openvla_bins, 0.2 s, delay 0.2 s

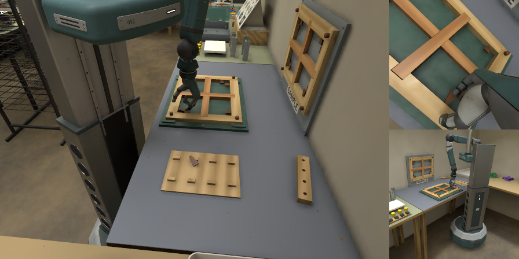R -57 -107 977, -60 59 54, 79 53 31, 32, tips 15 17 125, 14 83 126, 6 44 74. Base. Camera 1366, 1 -79 -62

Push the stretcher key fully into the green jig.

126 128 128 128 128 128 46 128 128 128 129 124 127 128 128 128 128 128 128
